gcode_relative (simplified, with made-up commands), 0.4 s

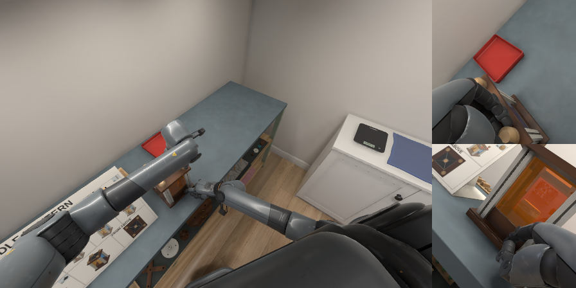R 486 -74 4, 22 25 -94, 64 69 34, 0, tips 35 77 94, 30 110 120, 6 40 65, -13 37 60. L 549 -43 202, -29 -11 -95, -88 -36 31, 20, tips 17 -29 124, 25 -65 125, 6 -65 125, -13 -40 66. Base. Camera 121 -27 800, 61 -23 -76, -35 -94 0

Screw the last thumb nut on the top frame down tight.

T1 M100 (index) 0.0 -1.1 0.8
T2 G91 G1 X-1.7 Y-1.3 Z-2.1 A-0.4 B0.2 C-44.8 S3.6
T2 M100 (thumb) 1.4 -8.6 -2.7
T2 M100 (index) -1.1 3.1 -1.2
T2 M100 (middle) 0.0 0.9 -0.9
T2 M100 (ring) 0.2 0.0 -2.3
